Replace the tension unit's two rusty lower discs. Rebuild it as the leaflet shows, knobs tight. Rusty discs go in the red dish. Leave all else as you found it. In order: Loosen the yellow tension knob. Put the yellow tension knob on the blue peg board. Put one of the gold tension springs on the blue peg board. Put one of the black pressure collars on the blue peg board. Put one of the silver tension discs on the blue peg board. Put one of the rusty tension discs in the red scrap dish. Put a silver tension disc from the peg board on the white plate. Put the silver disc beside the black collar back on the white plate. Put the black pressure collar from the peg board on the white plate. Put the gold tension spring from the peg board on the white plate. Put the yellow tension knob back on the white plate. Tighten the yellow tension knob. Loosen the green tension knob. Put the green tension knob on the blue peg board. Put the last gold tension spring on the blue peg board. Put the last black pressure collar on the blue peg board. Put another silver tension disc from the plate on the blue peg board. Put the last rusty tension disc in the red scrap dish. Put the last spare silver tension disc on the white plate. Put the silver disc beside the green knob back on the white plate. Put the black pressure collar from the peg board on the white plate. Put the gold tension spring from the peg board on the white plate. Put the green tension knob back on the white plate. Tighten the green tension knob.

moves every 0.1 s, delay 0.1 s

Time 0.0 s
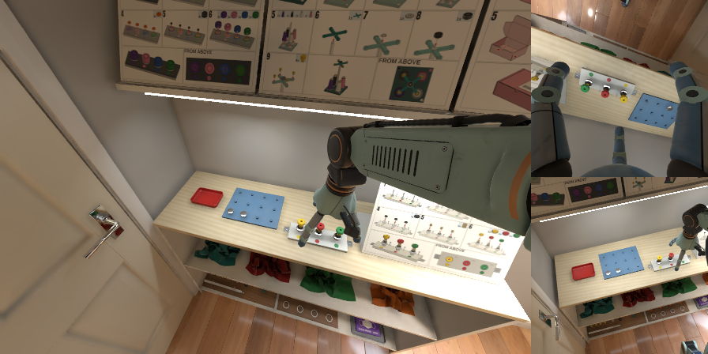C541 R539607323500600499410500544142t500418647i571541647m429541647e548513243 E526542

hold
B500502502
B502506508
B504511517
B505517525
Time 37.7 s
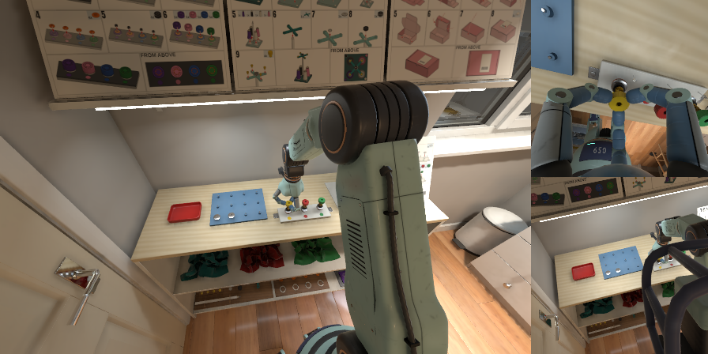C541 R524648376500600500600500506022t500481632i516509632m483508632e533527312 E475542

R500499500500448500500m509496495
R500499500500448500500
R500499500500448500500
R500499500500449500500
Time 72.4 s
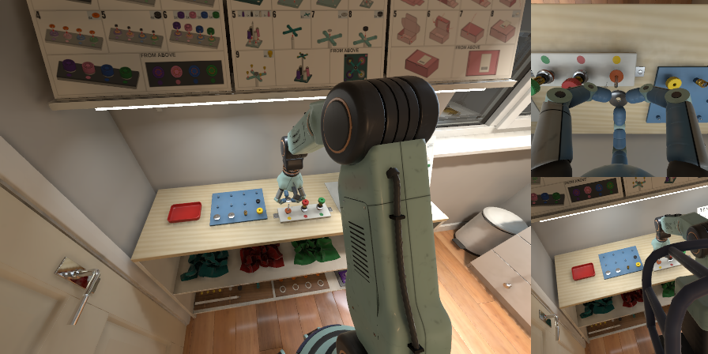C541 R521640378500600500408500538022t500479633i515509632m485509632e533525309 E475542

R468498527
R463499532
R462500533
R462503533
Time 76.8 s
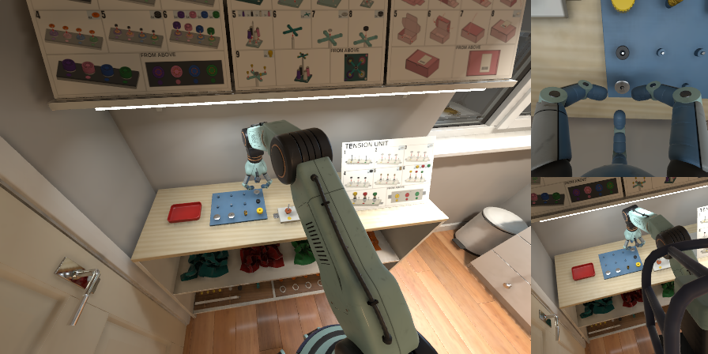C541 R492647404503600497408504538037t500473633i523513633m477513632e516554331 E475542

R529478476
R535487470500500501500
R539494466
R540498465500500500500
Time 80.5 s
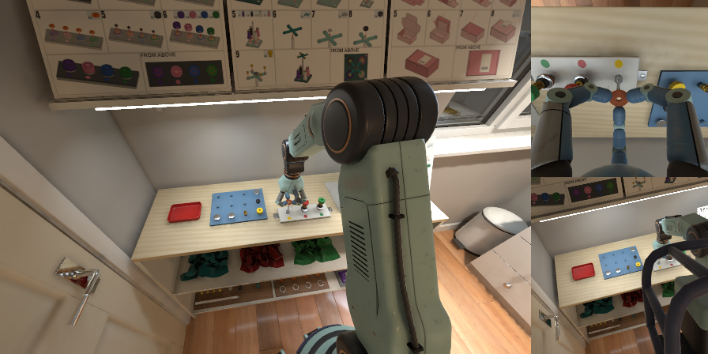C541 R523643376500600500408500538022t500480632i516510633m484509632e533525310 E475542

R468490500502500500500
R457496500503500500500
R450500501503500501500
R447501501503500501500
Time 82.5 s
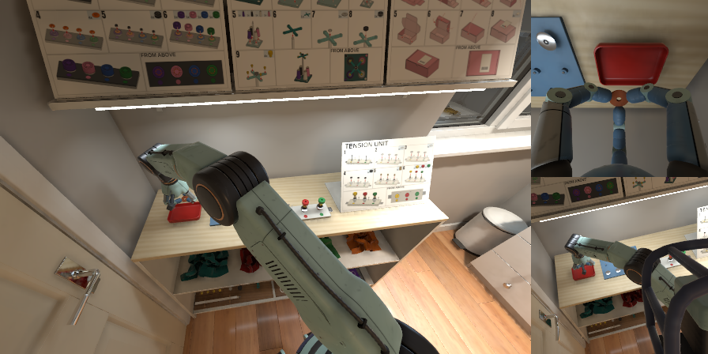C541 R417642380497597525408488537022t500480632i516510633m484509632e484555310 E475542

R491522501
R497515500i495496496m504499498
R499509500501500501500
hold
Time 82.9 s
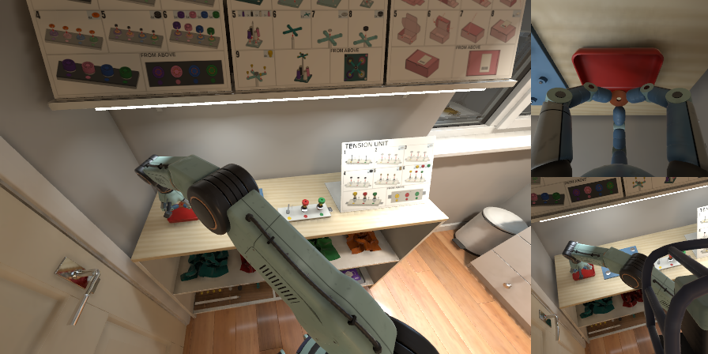C541 R413650380497596527408487537022t500480632i516510633m484509632e480563311 E475542

hold
R501500500
hold
R500500500
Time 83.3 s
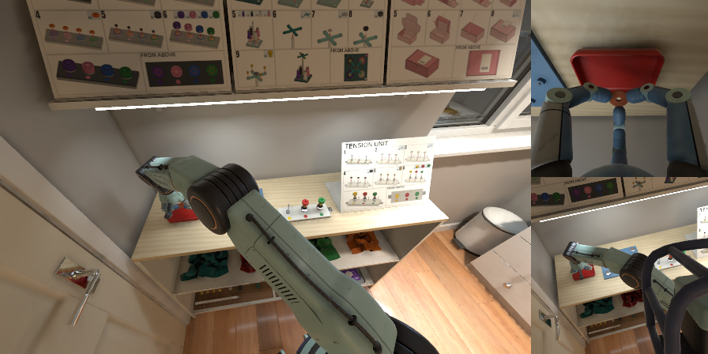C541 R413651380496596528408486537022t500480632i516510632m484509632e480563311 E475542

hold
R500502500
R501506500
R501512500500499500500
R501516501
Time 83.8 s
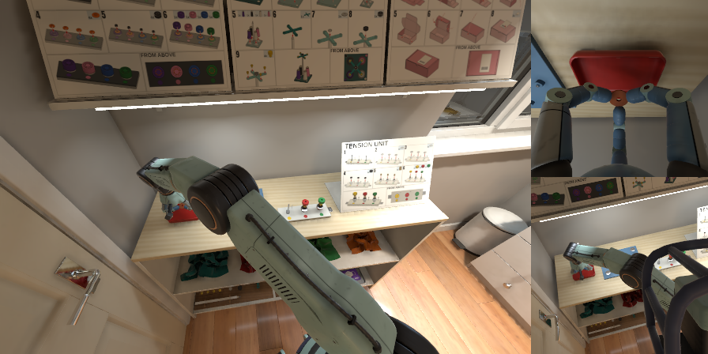C541 R413653380496596528408486536022t500480632i516510632m484509632e480564311 E475542

R501518501500499500500
R501518500
R500514500
R500510500
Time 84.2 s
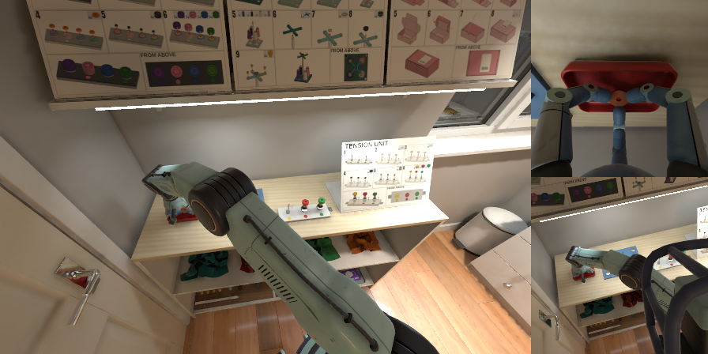C541 R414660380496596527407486535022t500480632i516510632m484509632e479566312 E475542

R500505500
R500502500
hold
hold
R500500500t500502499i496497498m503499499
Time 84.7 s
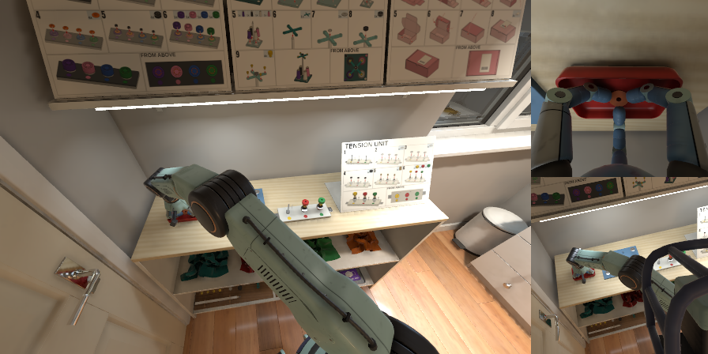C541 R414662380496596528408486535022t500480632i516510632m484509632e479568312 E475542

Rt500501499i499499499m501500499
Rt500499500i501501500m499501500
Rt500497500i503502500m497502500
Rt500495500i504502500m496502500
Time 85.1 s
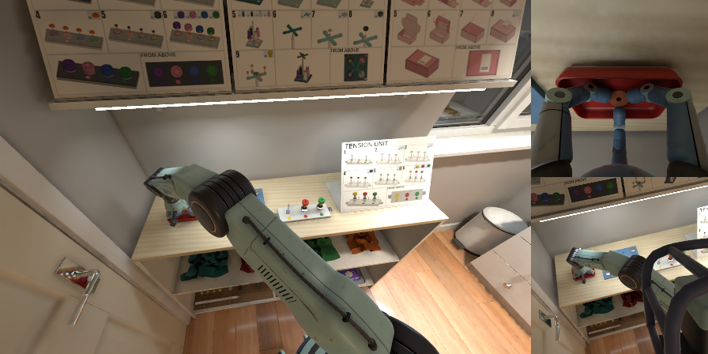C541 R414662380496596528408486535023t500479632i516510632m484509632e479568312 E475542

Rt500497500i504502500m495503500
hold
hold
R500499500
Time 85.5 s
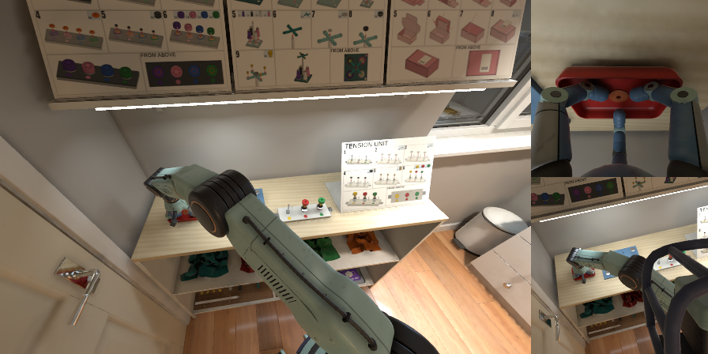C541 R414662380496596528408486535033t500475632i521512632m479512632e479568312 E475542

R500495500
R500488500
R500479500499500499500
R501473500498500499500
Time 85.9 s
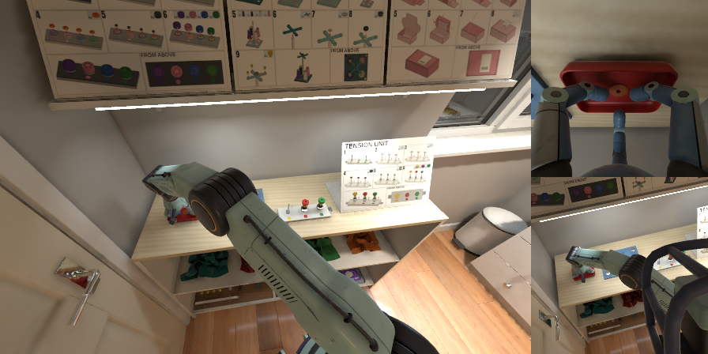C541 R414658380496596527408486535033t500475632i521512632m479512632e479566312 E475542

R504468500497500500500
R510467499496500500500
R521471498496500499500
R531476497495501499500
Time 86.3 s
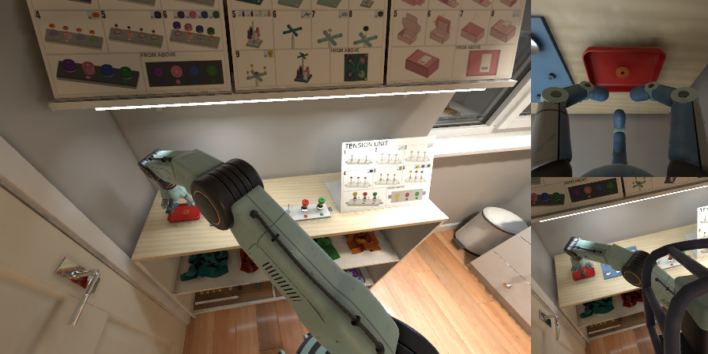C541 R419644379497597522407488536033t500475632i521512632m479512632e484557311 E475542

R540484496494501499500
R548492495494500499500
R552498494494500498500
R553500494493500498500
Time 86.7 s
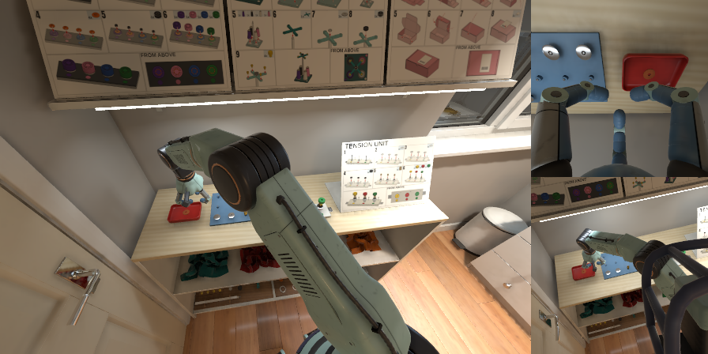C541 R435639377497599515408492537033t500475632i521512632m479512632e492546310 E475542

R551503494493501499500
R549507494494501499500
R540516495494500498500
R530525497494500498500
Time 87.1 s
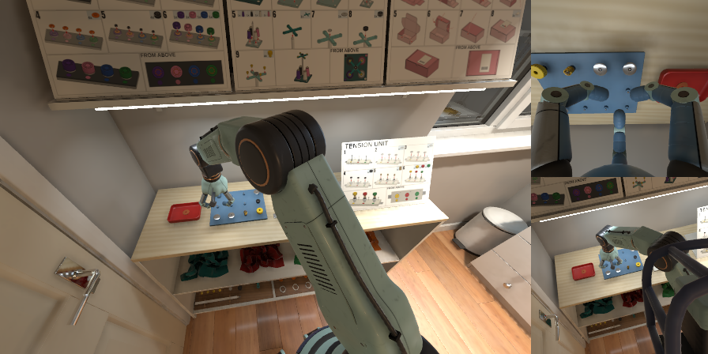C541 R457641374498600507408496539033t500475632i521512632m479512632e504537310 E475542

R518530499495501499500
R509528500497500499500
R503520500498500499500
R500511499
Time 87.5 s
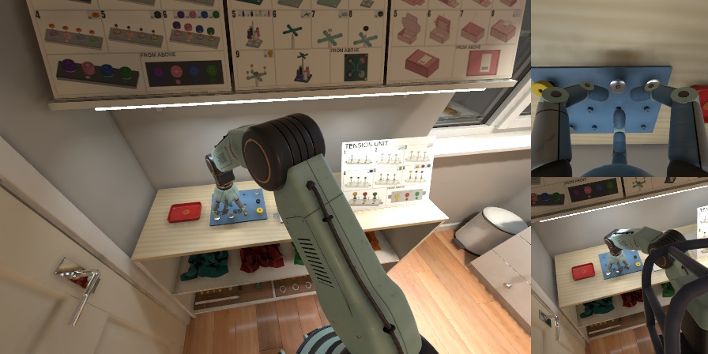C541 R464653373500600500408500539033t500475632i521512632m479512632e505540314 E475542

R500505499
R500502500
hold
hold
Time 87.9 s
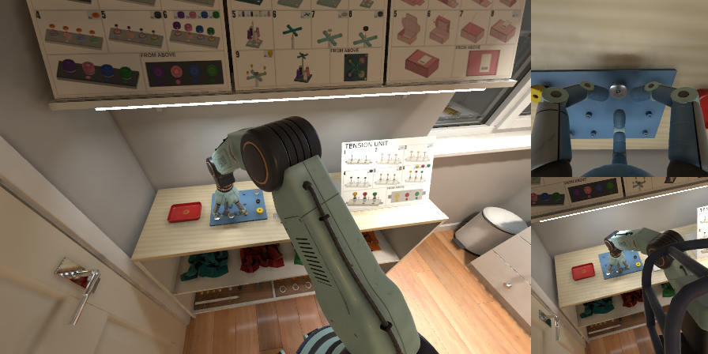C541 R464655373500600500408500539033t500475632i521512632m479512632e505541315 E475542

hold
R500503499t500498500i502501500m498501500
R500506499
R500509500500499500500
R501510500
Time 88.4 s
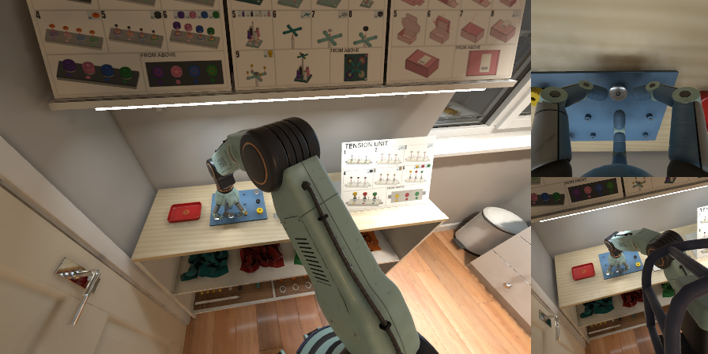C541 R464657373500600500408500539036t500474632i522513633m477513632e504542316 E475542

R501509500
R500505500
hold
R500501500
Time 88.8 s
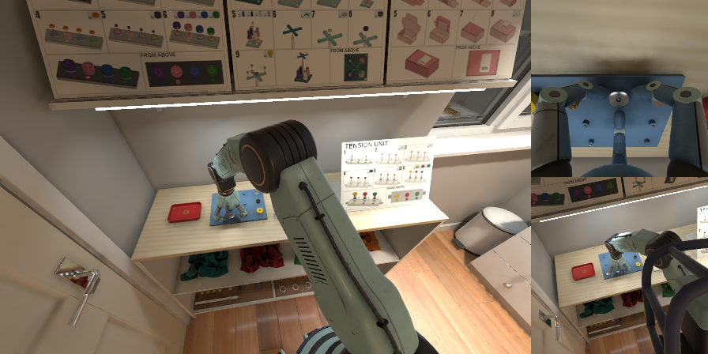C541 R464660373500600500408500538037t500474632i523513633m477513632e504544317 E475542

hold
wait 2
Rt500506500i496497500m504498500
hold
Ri496497500m504498500
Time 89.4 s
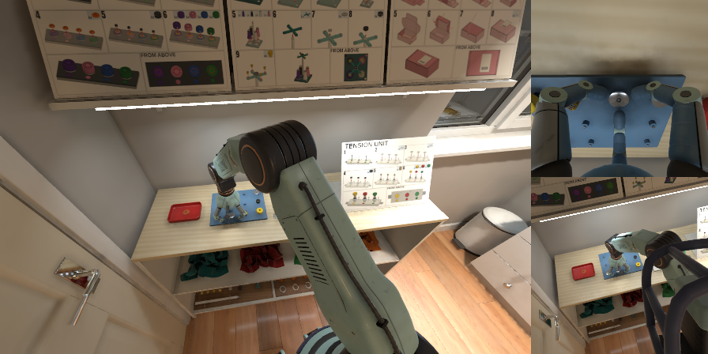C541 R464660373500600500408500538035t500475632i522513633m477513632e504544317 E475542

Rt500503500i496498500m504498500
Ri496498500m504498500
Rt500503500i496498500m504497500
Rt500498500i499500500m504497500
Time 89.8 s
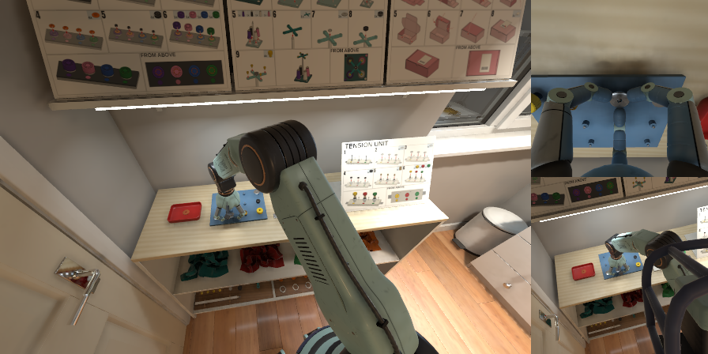C541 R464660373500600500408500538023t500480632i517510633m483510633e504544317 E475542

Rt500500499i497499498m502499498
Rt500502498i495497497m504498497
Rt500502499i496498498
R500497500i497498498m502499499
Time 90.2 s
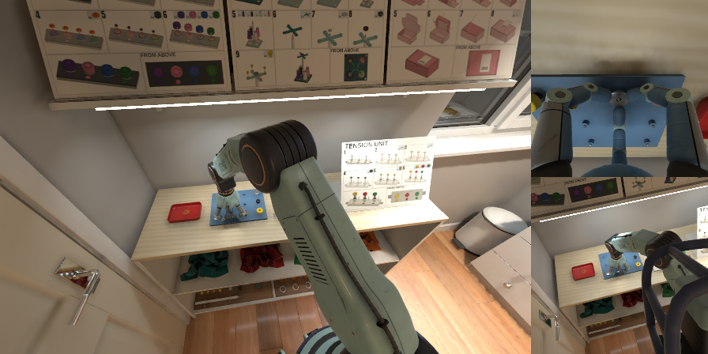C541 R464660373500600500408500538022t500480632i516509632m484509632e504544317 E475542

R500492500
R500484500
R500476500
R504471500
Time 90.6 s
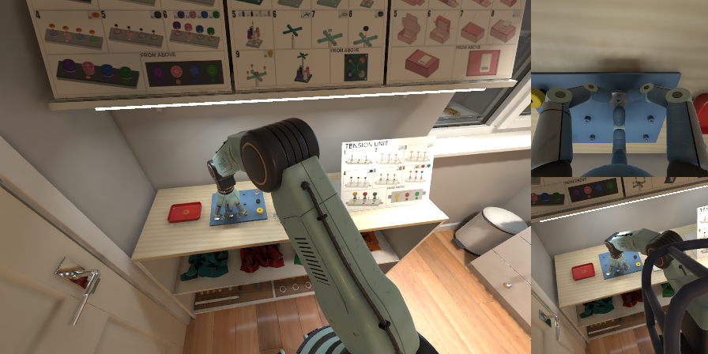C541 R464657373500600500408500538022t500480632i516509632m484509632e505542316 E475542

R509468501
R519471502
R530475502
R540484503
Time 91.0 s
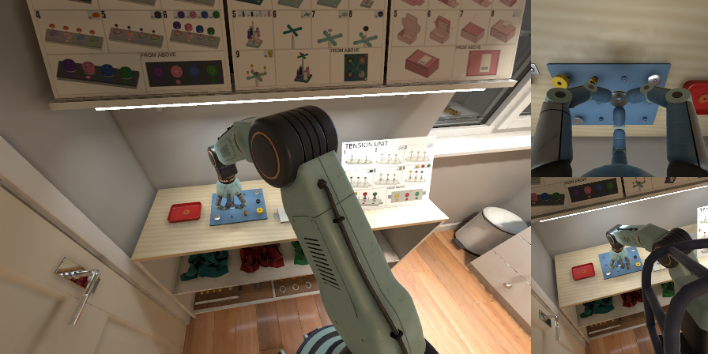C541 R468644373500600500408500538022t500480632i516509632m484509632e510535311 E475542

R548492504
R552498504
R553500504
R554500504
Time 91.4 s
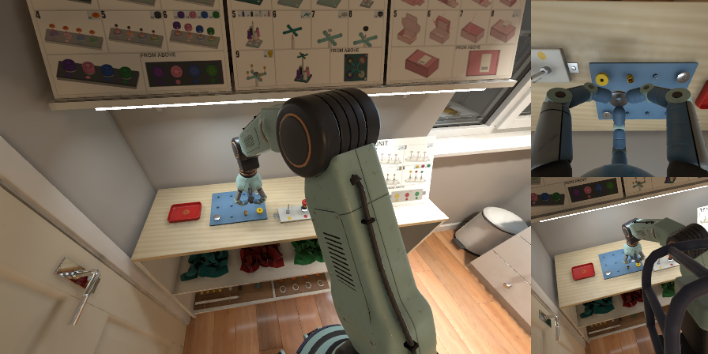C541 R491639374499600500408500538022t500480632i516509632m484509632e522527308 E475542

R554500504
R551500503
R544500503
R536503503
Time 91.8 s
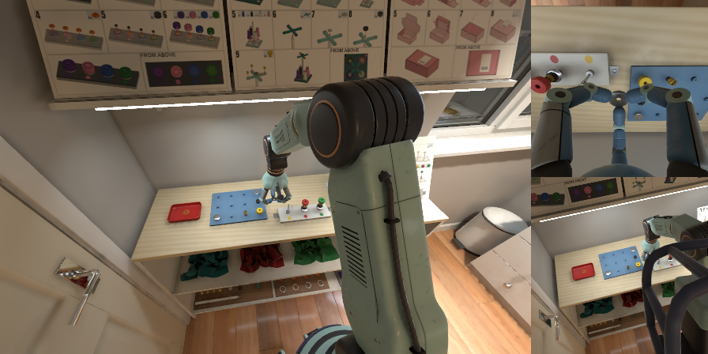C541 R511639375499600500408499538022t500480632i516509632m484509632e529525308 E475542

R526510502
R517513501i498498499
R507511501
R501507500
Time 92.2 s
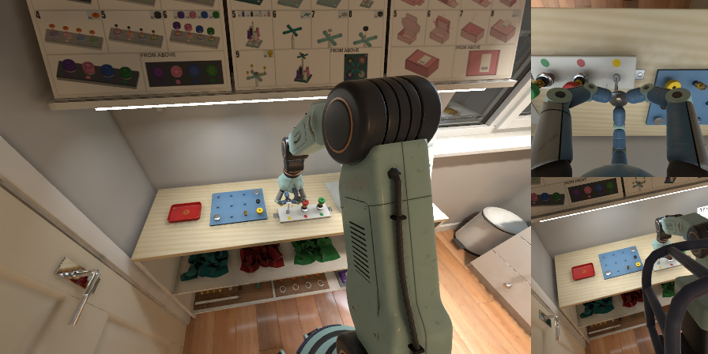C541 R524643376499600500408500538022t500480632i516509632m484509632e533525310 E475542

R499504499
hold
R500500500
hold
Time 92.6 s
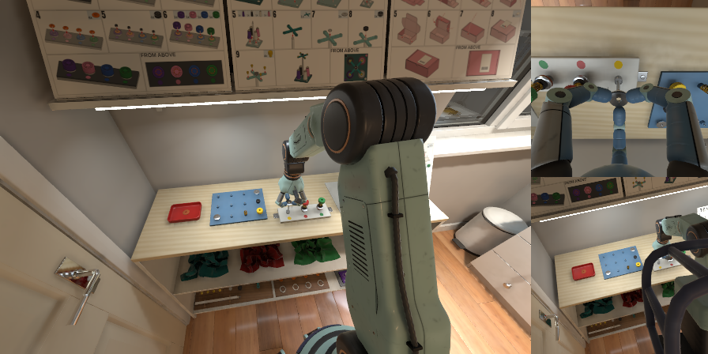C541 R524644376500600500408500538022t500480632i516509632m484509632e533526310 E475542

hold
R500503501
R501506501
R501507501
R500506500
R500505500
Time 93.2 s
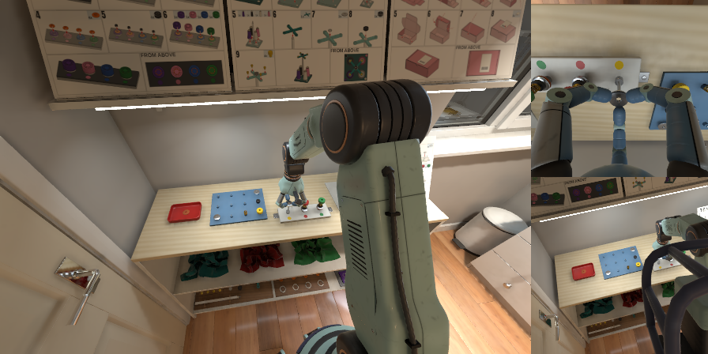C541 R524646376500600500408500538022t500480632i516509632m484509632e533527311 E475542

R500504500
R500503500
hold
hold
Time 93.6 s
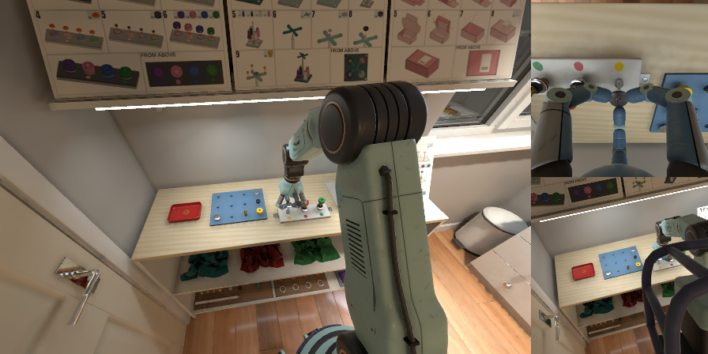C541 R524648376500600500408500538022t500480632i516509632m484509632e533527312 E475542

Rt500502498m501499499
hold
hold
R500504500
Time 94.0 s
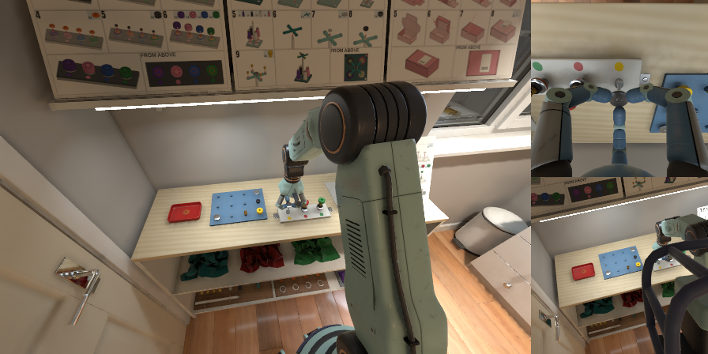C541 R524648376500600500408500538022t500480632i516509632m484509632e533527312 E475542

R500508500
R500511500
R500513500
R500518500t500503500i497499500
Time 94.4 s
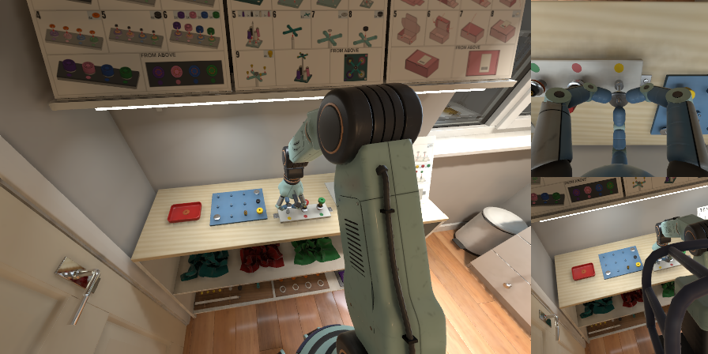C541 R524650376500600500408500538022t500480631i516509631m484509631e533528314 E475542

R500523500i496498500m504498499
R500517502
R500506501501501500500t500501500i497498499m503499499
R500503500t500502499i496498498
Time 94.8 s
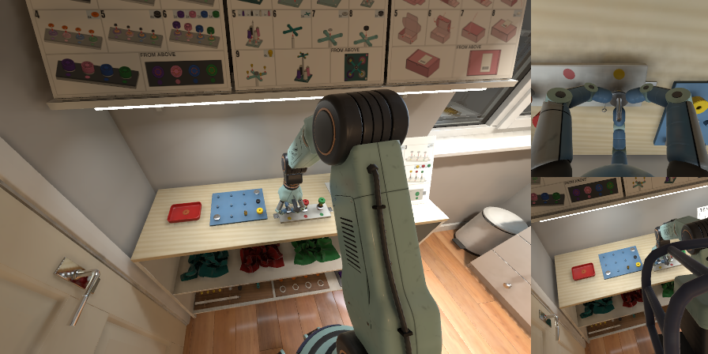C541 R524657376500600499408500538022t500480632i516509632m484509632e532531317 E475542

hold
hold
hold
Rt500501499i498499499m501499499
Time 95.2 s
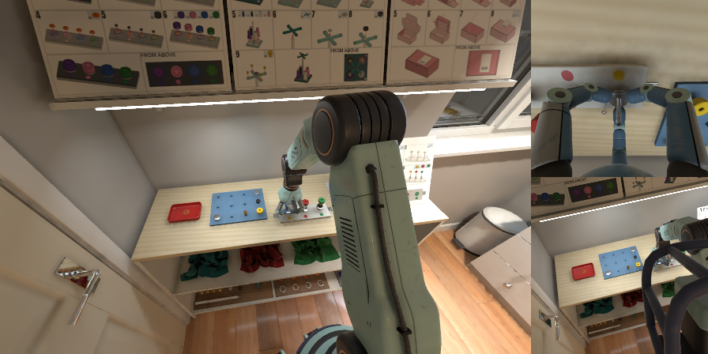C541 R524658376500600500408500539022t500480632i516509632m484509632e532532317 E475542

Rt500501500i500499500m500499500
Rt500498500i502501500m498501500
Rt500495500i504502500m496502500
Rt500493500i507504500m494504500
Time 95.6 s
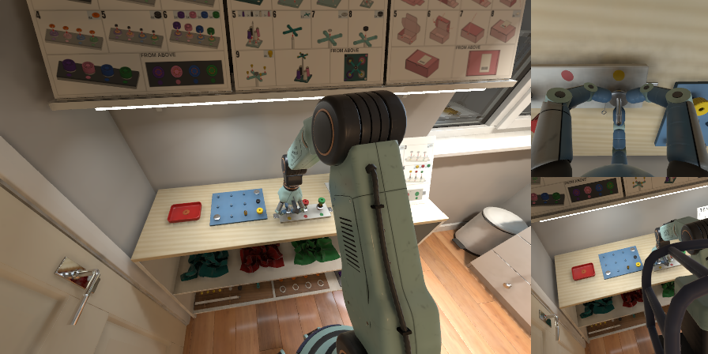C541 R524658376500600500408500539025t500478632i517510632m482509632e532532317 E475542

Rt500496500
hold
hold
R500497500
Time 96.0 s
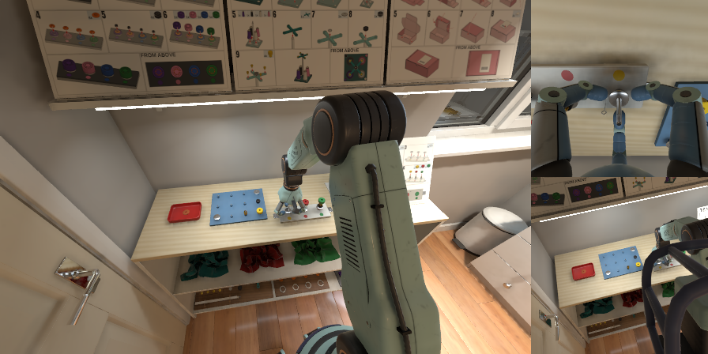C541 R524658376500600500408500539036t500474632i523513632m478513632e532532317 E475542

R500492500
R500484500
R500477500
R499471500
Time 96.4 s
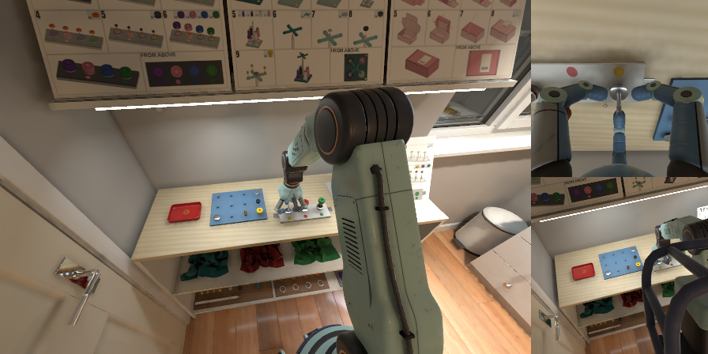C541 R524651376500600500408500539036t500474632i523513632m478513632e533528314 E475542

R499470501
R493474506
R485481513
R476490520
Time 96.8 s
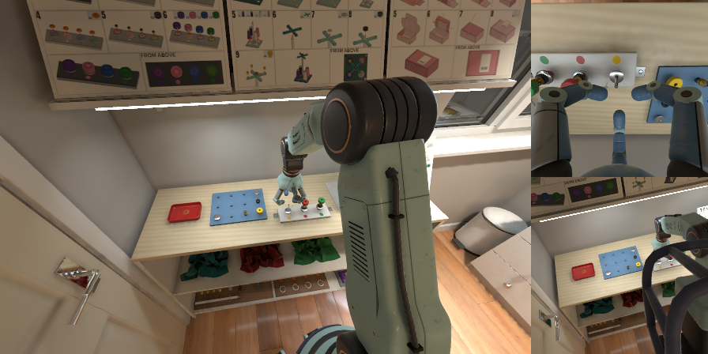C541 R522641378500600500408500539036t500474632i523513632m478513632e533525310 E475542

R469496527500499500500
R464499531
R461500533
R462503532
